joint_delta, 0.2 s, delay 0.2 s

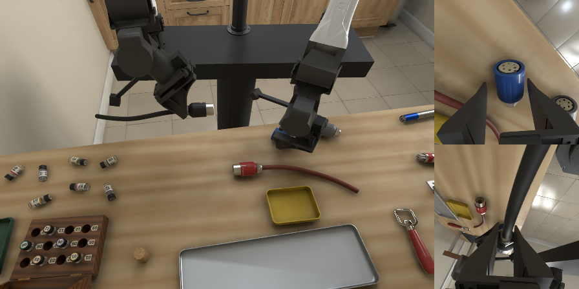R joints 10 14 106 44 56 -84, 429 -172 915, 12 60 -79, -97 -9 -22, 23. L joints 26 44 82 56 99 82, 432 98 805, 4 16 -99, -83 56 6, 60. Camera 833 -88 1344, -58 0 -82, 1 100 -1

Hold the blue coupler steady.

R500500500500500500490 L378593408569229355500
